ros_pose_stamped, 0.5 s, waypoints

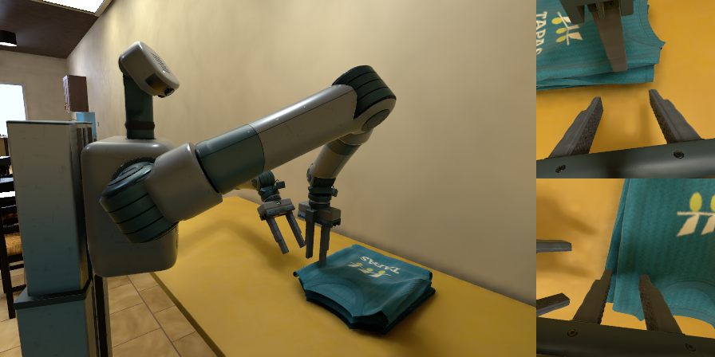R 540 -18 893, 0 0 -100, 37 -93 0, 42. L 503 68 894, 24 -60 -76, -93 -37 0, 71. Base. Camera 109 -759 1293, 33 93 -18, 94 -33 3
right_pose: {position: {x: 0.5405, y: -0.0181, z: 0.8926}, orientation: {x: 0.982, y: 0.189, z: 0.000, w: 0.000}}
right_gripper: {position: 0.0415}
left_pose: {position: {x: 0.5033, y: 0.0680, z: 0.8945}, orientation: {x: 0.777, y: -0.527, z: 0.284, w: 0.193}}
left_gripper: {position: 0.0707}
base: {forward: 0.0000, left: 0.0000, turn_left: 0.000}

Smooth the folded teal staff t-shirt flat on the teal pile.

right_pose: {position: {x: 0.5405, y: -0.0182, z: 0.8646}, orientation: {x: 0.982, y: 0.189, z: 0.000, w: 0.000}}
left_pose: {position: {x: 0.5039, y: 0.0680, z: 0.8946}, orientation: {x: 0.778, y: -0.527, z: 0.284, w: 0.192}}
base: {forward: 0.0001, left: 0.0000, turn_left: 0.000}
